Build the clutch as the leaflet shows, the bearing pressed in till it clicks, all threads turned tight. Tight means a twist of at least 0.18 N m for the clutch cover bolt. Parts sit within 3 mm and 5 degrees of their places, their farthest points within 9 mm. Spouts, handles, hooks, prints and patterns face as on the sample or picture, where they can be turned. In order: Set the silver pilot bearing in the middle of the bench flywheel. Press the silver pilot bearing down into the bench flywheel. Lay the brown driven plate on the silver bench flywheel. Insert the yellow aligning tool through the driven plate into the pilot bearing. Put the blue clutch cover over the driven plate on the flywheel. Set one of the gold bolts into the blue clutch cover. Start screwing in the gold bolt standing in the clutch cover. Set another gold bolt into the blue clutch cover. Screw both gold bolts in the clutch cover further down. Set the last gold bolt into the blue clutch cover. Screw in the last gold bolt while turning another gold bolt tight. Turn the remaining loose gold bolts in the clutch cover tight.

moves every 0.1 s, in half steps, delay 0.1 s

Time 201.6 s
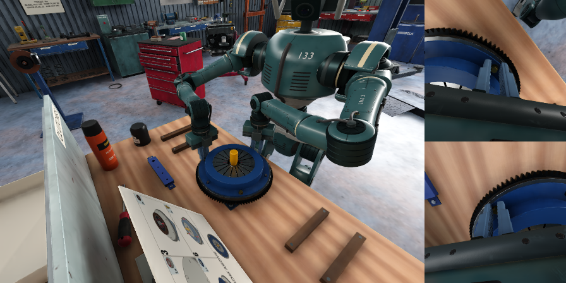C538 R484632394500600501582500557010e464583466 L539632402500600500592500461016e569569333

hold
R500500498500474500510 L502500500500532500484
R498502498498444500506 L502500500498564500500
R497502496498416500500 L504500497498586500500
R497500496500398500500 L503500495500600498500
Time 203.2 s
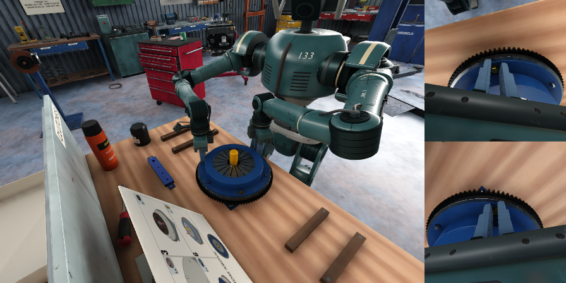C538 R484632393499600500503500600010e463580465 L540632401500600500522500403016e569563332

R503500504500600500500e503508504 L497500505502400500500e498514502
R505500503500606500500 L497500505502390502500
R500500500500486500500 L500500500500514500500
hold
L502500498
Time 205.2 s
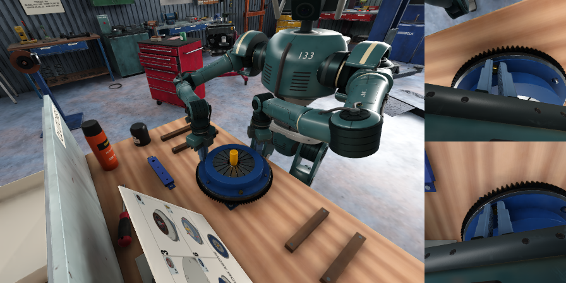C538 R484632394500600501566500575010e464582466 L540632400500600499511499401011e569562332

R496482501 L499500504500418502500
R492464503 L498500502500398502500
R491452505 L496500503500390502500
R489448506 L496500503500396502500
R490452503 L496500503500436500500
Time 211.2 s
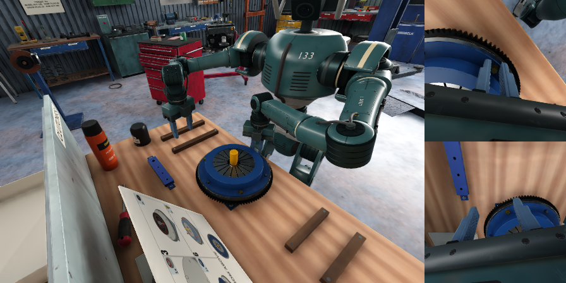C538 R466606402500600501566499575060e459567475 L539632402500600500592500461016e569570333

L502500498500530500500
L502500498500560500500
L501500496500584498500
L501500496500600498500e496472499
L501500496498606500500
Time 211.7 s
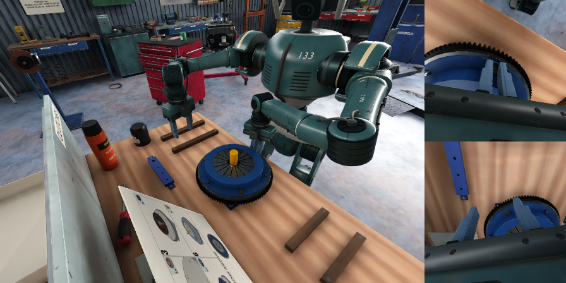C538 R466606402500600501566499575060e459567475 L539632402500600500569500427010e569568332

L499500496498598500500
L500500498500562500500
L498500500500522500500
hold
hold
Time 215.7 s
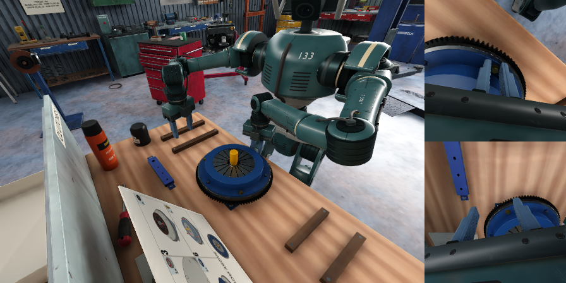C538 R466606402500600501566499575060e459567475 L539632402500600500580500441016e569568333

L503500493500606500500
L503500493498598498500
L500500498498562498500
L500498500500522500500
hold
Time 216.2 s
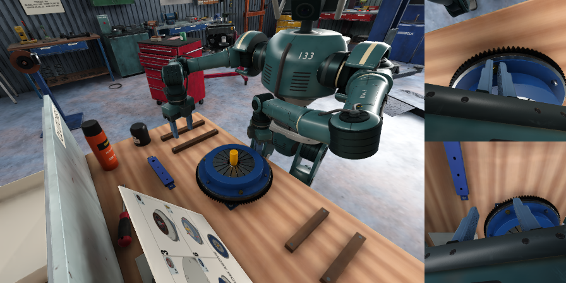C538 R466606402500600501566499575060e459567475 L540633400500600499510499400010e569563332

L500498500500500500500
R500500500
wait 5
L500496502
hold
hold
L500498502500474500510
L499498504500444500506
L499498504500418500500
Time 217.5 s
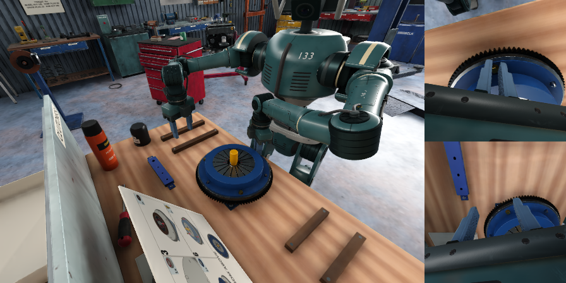C538 R466606402500600501566499575060e459567475 L539632401500600500522500402017e569563332

L499500504500400502500
L497502505500392502500
L496500503500398502500
L498500500500436500500
L498500500500476500500
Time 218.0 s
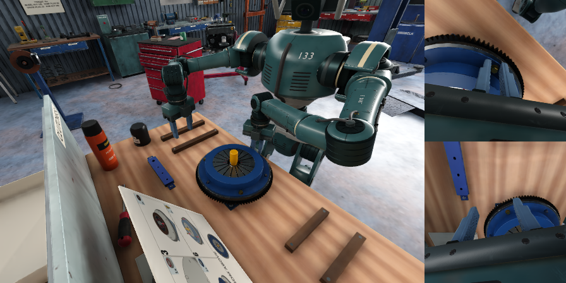C538 R466606402500600501566499575060e459567475 L539632402500600499590500456016e569569333

hold
hold
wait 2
L500502500
hold
hold
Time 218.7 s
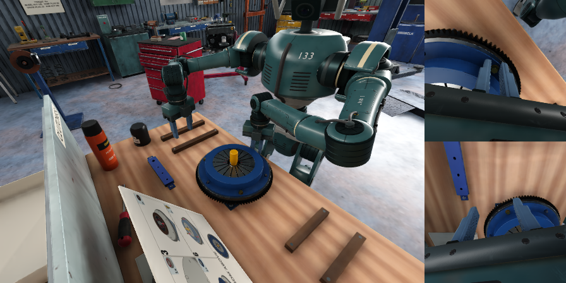C538 R466606402500600501566499575060e459567475 L538632402500600499592500460016e569570333

hold
L502500498500530500484
L504500497500562498500
L504500497500586498500
L504500497500600498500
L503500495500604498500
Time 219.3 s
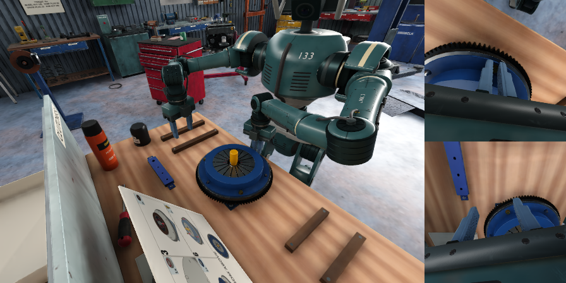C538 R466606402500600501566499575060e459567475 L539632401500600499568499427010e569567333

L500500500500492500500
hold
hold
hold
L498500500500498500500
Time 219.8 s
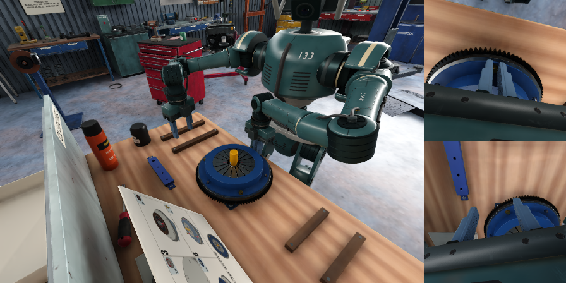C538 R466606402500600501567499575060e459567475 L539632401500600499555499417010e569566332

hold
L500500500500514500500
L500500498500530500500
L500500498500536500500
L500500498500534500500
L500500498500524500500
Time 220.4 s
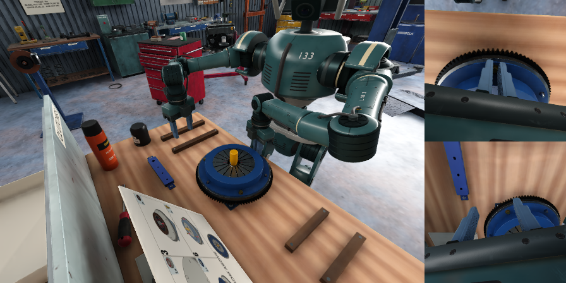C538 R466606402500600501566499575060e459567475 L539632401500600500538500408010e569565332

L500500500500516500500
L500500500500510500500
hold
hold
L500500500500502500510
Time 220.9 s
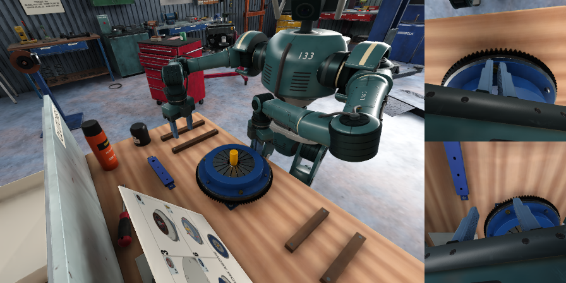C538 R466606402500600501566499575060e459567475 L539632401500600500530500404009e569565332

L500500500500502500507
hold
hold
L502494502
L505476503
L507460507
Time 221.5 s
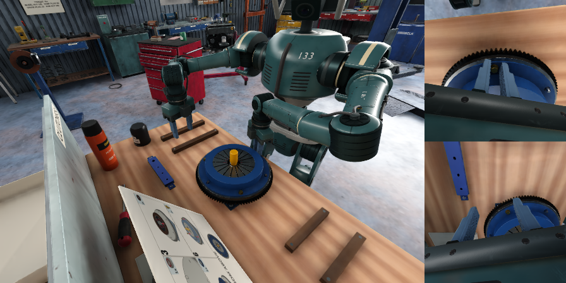C538 R466606402500600501566499575060e459567475 L540632401500600500529500404016e569564332

L509450507
L509448509
L509454507
L507466505
hold
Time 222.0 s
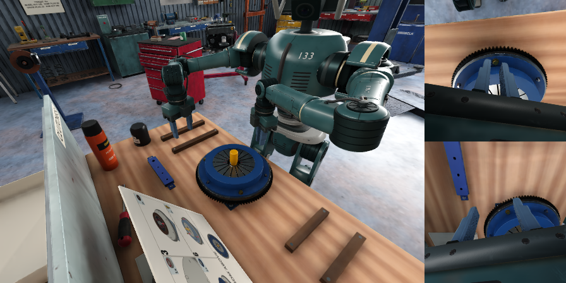C538 R466606402500600501566499575060e459567475 L542620403500600500529500404016e569558332

L500496502
L500500500
hold
L503494490500500500540
L507480465500500500540
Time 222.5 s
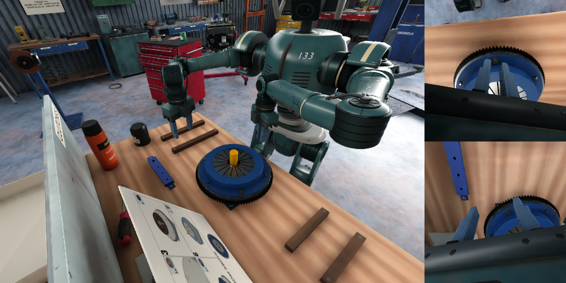C538 R466606402500600501566499575060e459567475 L542617403500600500529500404016e568556332

L510466440500500500540
L512460430500500500532
L513462436
L510468446
L507478463
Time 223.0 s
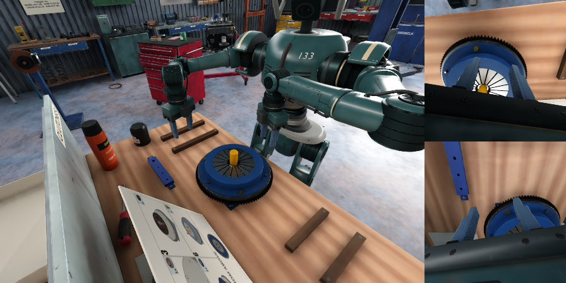C538 R466606402500600501566499575060e459567475 L545609388500600500529500404055e584552324

L503490481
hold
hold
hold
hold
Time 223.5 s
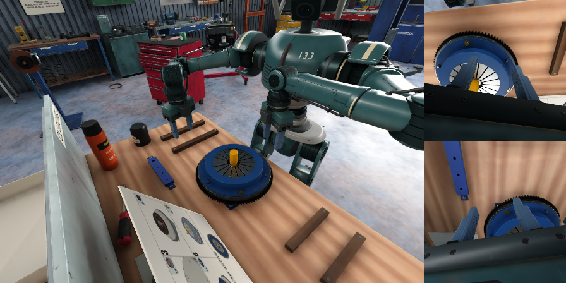C538 R466606402500600501567499575060e459567475 L546606383500600500529500404060e590551322

hold
hold
hold
hold
hold
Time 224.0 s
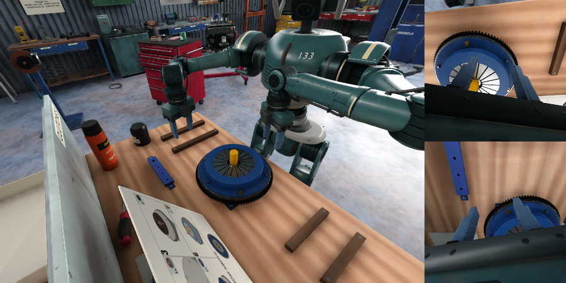C538 R466606402500600501566499575060e459567475 L546606383500600499529499404060e589550322

hold
hold
hold
hold
hold
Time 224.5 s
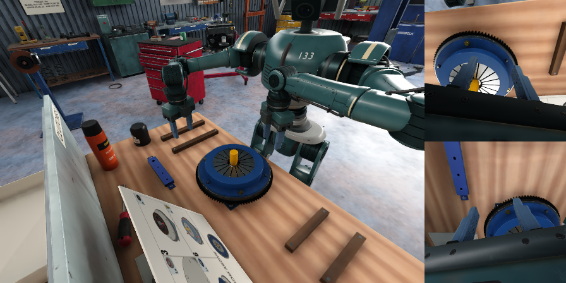C538 R466606402500600501566499575060e459567475 L546606383500600499529499404060e589550322

done
